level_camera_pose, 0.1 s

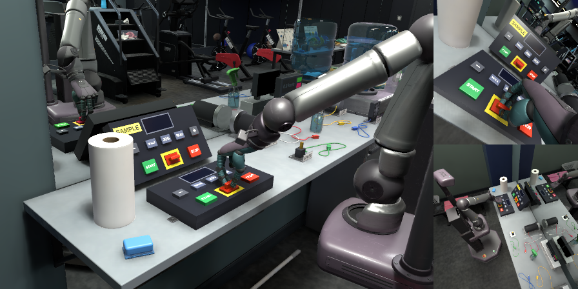R 58 453 901, 0 100 1, -76 -1 65, 6, tips 15 37 124, 23 58 125, 6 58 124, -10 42 56, -22 41 51. Base. Camera 514, 2 36 93, 100 -5 0
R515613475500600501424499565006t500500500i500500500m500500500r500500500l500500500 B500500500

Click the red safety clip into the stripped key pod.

R515614475500600501424499565000t502519493i498491497m500492497l501499501
